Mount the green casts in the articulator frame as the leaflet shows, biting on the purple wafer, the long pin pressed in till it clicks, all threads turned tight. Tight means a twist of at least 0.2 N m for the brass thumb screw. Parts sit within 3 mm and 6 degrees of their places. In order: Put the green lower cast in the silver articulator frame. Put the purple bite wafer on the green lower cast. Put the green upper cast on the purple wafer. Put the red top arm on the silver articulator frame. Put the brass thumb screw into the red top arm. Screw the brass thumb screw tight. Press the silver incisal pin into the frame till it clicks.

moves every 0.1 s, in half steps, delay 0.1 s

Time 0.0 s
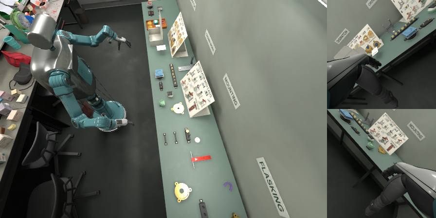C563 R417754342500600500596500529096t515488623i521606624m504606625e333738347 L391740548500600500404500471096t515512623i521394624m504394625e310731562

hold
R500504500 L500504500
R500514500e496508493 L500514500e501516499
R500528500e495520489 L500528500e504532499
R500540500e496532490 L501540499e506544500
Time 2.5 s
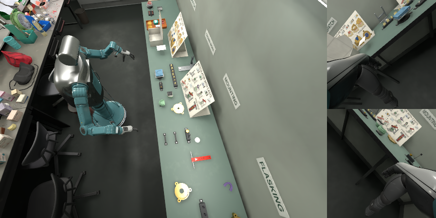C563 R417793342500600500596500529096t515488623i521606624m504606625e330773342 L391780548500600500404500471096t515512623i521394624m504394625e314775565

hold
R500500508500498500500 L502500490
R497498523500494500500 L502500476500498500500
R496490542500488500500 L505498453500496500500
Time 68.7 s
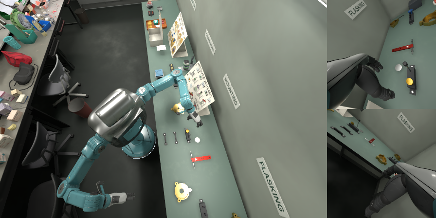C563 R428749221500600501600500494096t515488623i521606624m504606625e343737232 L550748338500600500423499564073t515497625i521410625m504409625e523716425

B507491485
hold
hold
hold
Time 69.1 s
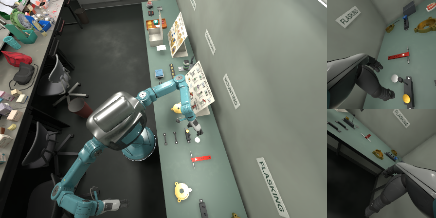C563 R424749219500600500600500491096t515488623i521606624m504606625e340737231 L549748332500600500425500566073t515497625i521410625m504409625e525716419

hold
hold
hold
hold
hold
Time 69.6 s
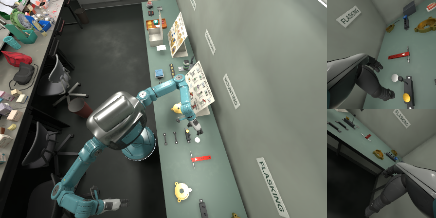C563 R424749218500600500600500491096t515488623i521606624m504606625e340737231 L549748332500600500425500566073t515497625i521410625m504409625e525716419

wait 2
Li500499500m500501500
Lt500503500i499495500m500513497
Lt500509500i497490500m500535482
Lt500513499i495490500m501541463
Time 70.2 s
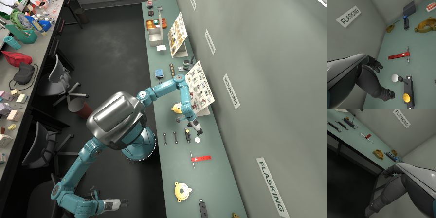C563 R424749218500600500600500491096t515488623i521606624m504606625e340737231 L549748331500600500425500566070t515502625i519402626m504434616e525716419

Lt500512498i495490498m502532454
hold
hold
Lm500501495
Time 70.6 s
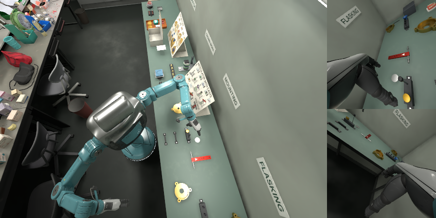C563 R424749218500600500600500491096t515488623i521606624m504606625e340737231 L549748331500600500425500566071t515512623i515395624m506456576e525716419

hold
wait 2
L505492487500504500500t500488502i500511502
L509486472500510500500t500484501i500517500
L515492458500514500500t500483497i500516497
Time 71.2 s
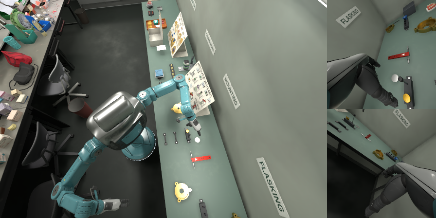C563 R424749218500600500600500491096t515488623i521606624m504606625e340737231 L549747330500600500426500568064t515507624i515400625m506456575e526715416

L518500447500518500500t500487491i500512490
L521508441500518500500t501487483i501511483
L520514440499518499500i501511486
L520522442499518499500t500493492i500505495
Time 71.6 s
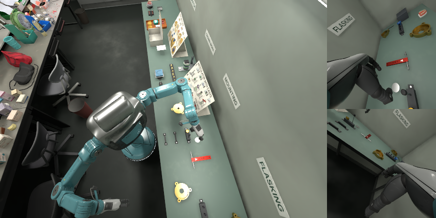C563 R424749218500600500600500491096t515488623i521606624m504606625e340737231 L553747318499600500436499576034t517487613i516420612m506456575e530716406

L521526444499520499500i500502500m501500499
L520530445500520500500t499499499i500502499m501500500
L518532447500518500500t500499500i500499500
L515536449499518499500t500495499i500503499m500500498e507510458
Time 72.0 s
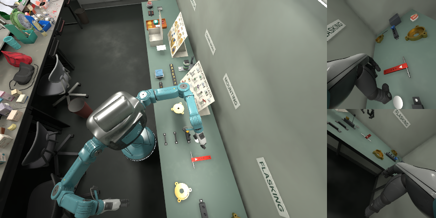C563 R424749218500600500600500491096t515488623i521606624m504606625e340737231 L557753306499600501447499585028t516483607i516425608m507456574e532718395

L515538452499518499500t500499499i500501499m499500500
L515542455499518499500t501497499i501505498
L516546456499518499500t500501499i500500499m500500501
L515550461499520499500
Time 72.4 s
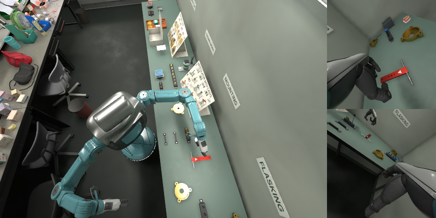C563 R424749218500600500600500491096t515488623i521606624m504606625e340737231 L561762296500600500460500591024t516480607i517427607m506456574e533722386

L512552463500520500500
L511554468500518500500
L509556472499518499500
L508560479499518499500
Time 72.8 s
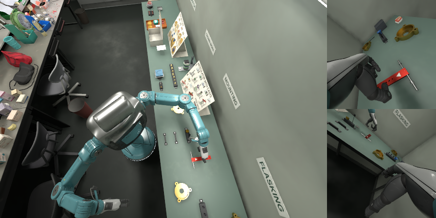C563 R424749218500600500600500491096t515488623i521606624m504606625e340737231 L563773288500600500473499596025t516481606i516426607m506456574e532728378

L506560483500518500500
L503552489500514500500
L502540493499512499500
L501520499
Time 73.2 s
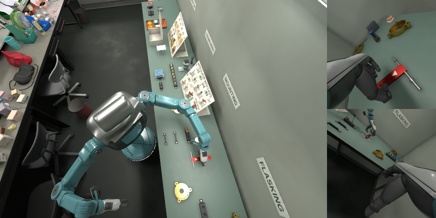C563 R424749218500600500600500491096t515488623i521606624m504606625e340737231 L564785285500600500485500599025t516481606i516426607m506456574e531734373

hold
L500500500
hold
hold
L500502500
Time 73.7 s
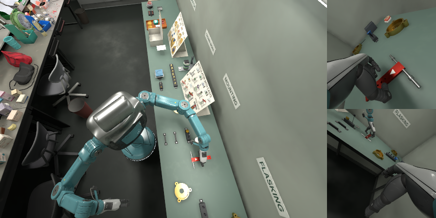C563 R424749218500600500600500491096t515488623i521606624m504606625e340737231 L564786285500600500487500599025t516481606i516426607m506456574e530735372

L501506501e501496499
L503510500
L501512499
L500514500
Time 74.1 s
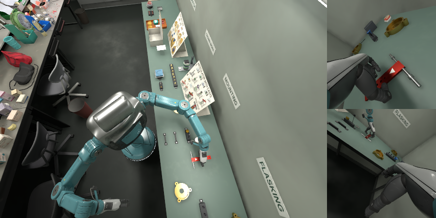C563 R424749218500600500600500491096t515488623i521606624m504606625e340737231 L564788285500600500487500599025t516481606i516426607m506456574e530735372

L501512501
L501510501
L500510500
L501512499501498501500
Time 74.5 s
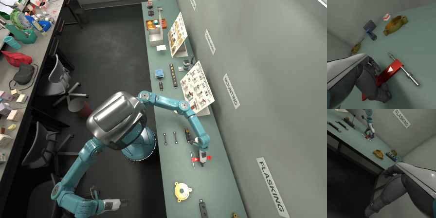C563 R424749218500600500600500491096t515488623i521606624m504606625e340737231 L565791285500600500487500599025t516481606i516426607m506456574e530736372

L501512499
L500510500500500500500
L499508501
L499510501
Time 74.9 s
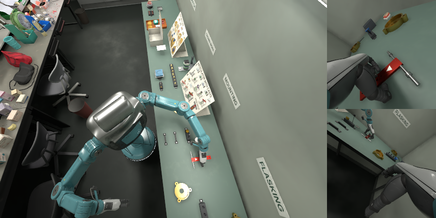C563 R424749218500600500600500491096t515488623i521606624m504606625e340737231 L565792285500600500486500599025t516481606i516426607m506456574e530737371

L500500500t502500500i500500501
hold
Lt501500500
Lt499500500
hold
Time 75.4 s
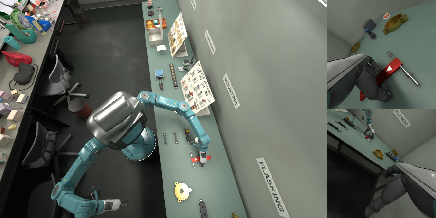C563 R424749218500600500600500491096t515488623i521606624m504606625e340737231 L565792285500600500486500599025t517481606i516426607m506456574e530737371

Li500499501
L499502501t500496500i500504500
Li500505500
hold
Li500505500
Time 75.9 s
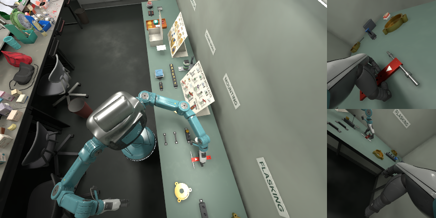C563 R424749218500600500600500491096t515488623i521606624m504606625e340737231 L564792285500600500486500599020t517478606i517430607m506456574e530737372

Lt500499500i500505500
Lt501497500
Lt501497500i501504500
Lt501496500i500499500
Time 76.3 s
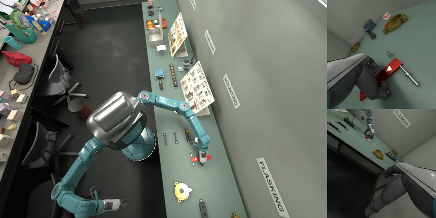C563 R424749218500600500600500491096t515488623i521606624m504606625e340737231 L564792285500600500486500599015t517475606i517434607m506456574e530737372

Lt500498500
Li500502499
L500502500t500496498i501507498m500500497
Lt500493498i501509497
Lm500500497
L500502500t501492498i502509497m500500497
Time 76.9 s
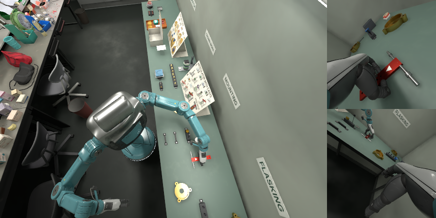C563 R424749218500600500600500491096t515488623i521606624m504606625e340737231 L564792285500600500486500599013t517473606i518435607m506456571e530737372

Lm500500497
Lm500500497
L500504500m500500497
hold
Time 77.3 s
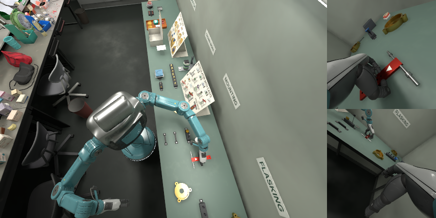C563 R424749218500600500600500491096t515488623i521606624m504606625e340737231 L565792285500600500486500599012t518472606i518435607m506456566e530737372

Lt500493497m500500497
hold
Lm500500497
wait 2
L500486500m500499499
L499470501500496500500
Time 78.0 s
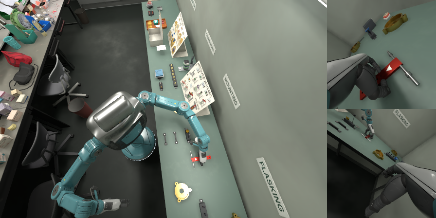C563 R424749218500600500600500491096t515488623i521606624m504606625e340737231 L565792285500600500486500599012t518472606i518435607m506456563e530737372

L498442504500480500500
L495422513500464500500
L491404520500452500500
L487400529500446500500
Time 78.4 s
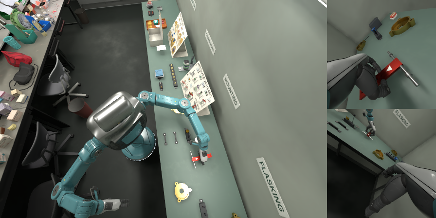C563 R424749218500600500600500491096t515488623i521606624m504606625e340737231 L564779287500600500468500595012t517472606i518435608m506455563e532728378

L482402542500442500500e505440543
L478410555501442501500e501442544
L473422567500444503500
L469434577500444503500
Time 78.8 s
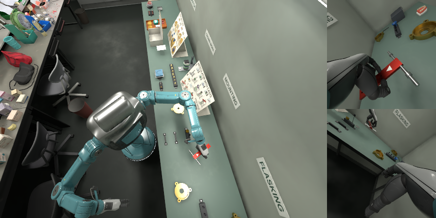C563 R424749218500600500600500491096t515488623i521606624m504606625e340737231 L560759297500600500432500574012t518472606i518435608m506455563e532717389

L464450587501442501500
L460464591501442501500
L463476588501448501500
L469486580501454501500
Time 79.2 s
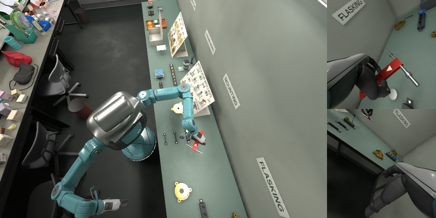C563 R424749218500600500600500491096t515488623i521606624m504606625e340737231 L552749318500600499407501536012t517472606i518435608m506455563e531713400

L475494560503466503500
L482500539503476503500
L491500520
L496500507501496501500
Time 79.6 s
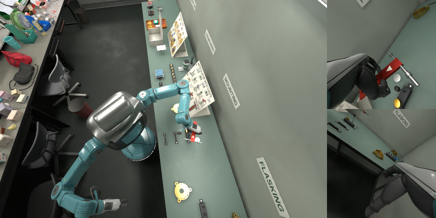C563 R424749218500600500600500491096t515488623i521606624m504606625e340737231 L548748327500600499402500518012t517472606i518435608m506455563e530713404

L499500501
hold
B500500501
B497504510
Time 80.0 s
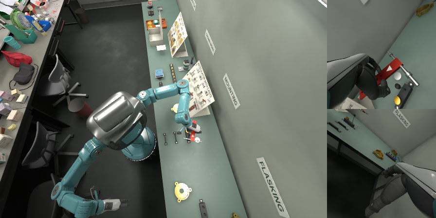C563 R424749218500600500600500491096t515488623i521606624m504606625e340737231 L548748328500600500402500517012t517472606i518435608m506455563e530713404

B491510525
B484517542
B479522555
B477524562
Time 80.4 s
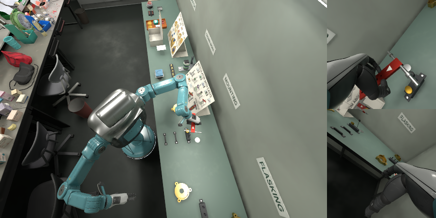C563 R439749231500600500600500503096t515488623i521606624m504606625e354737234 L549748354500600500400500506012t517472606i518435608m506455563e522713428

B477524562
B479522556
B483518546
B489512531
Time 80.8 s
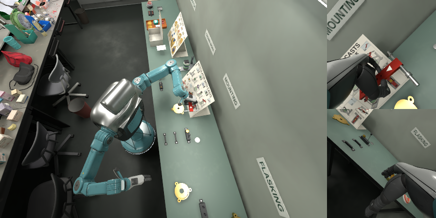C563 R459748253500600500598500520096t515488623i521606624m504606625e374736241 L546748394500600499401500488012t517472606i518435608m506455563e506713461

B495505514
B498505510
B496511522
B491521540
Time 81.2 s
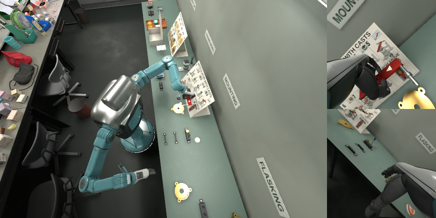C563 R465749259500600501597500526096t515488623i521606624m504606625e381737244 L544748404500600500401500483012t517472606i518435608m506455563e501713471

B487528554
B485532562
B485532563
B486529557
